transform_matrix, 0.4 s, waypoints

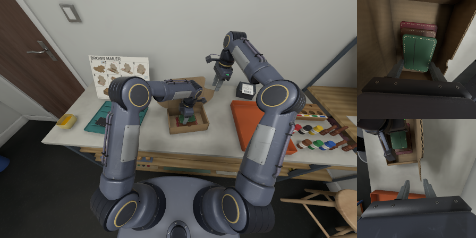R 607 -183 231, -2 10 -99, 99 16 0, 36. L 508 -10 67, 1 17 -99, -98 -18 -4, 68. Base. Camera 49 2 649, 61 3 -79, 4 -100 0
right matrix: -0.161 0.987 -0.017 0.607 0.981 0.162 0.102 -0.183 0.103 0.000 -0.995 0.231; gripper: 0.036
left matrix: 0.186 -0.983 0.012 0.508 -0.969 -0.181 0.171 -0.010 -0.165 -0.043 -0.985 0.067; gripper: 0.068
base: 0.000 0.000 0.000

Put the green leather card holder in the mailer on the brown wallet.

right matrix: -0.161 0.987 -0.017 0.607 0.981 0.162 0.102 -0.183 0.104 0.000 -0.995 0.231
left matrix: 0.184 -0.983 0.017 0.512 -0.970 -0.179 0.166 -0.008 -0.160 -0.047 -0.986 0.041; gripper: 0.058
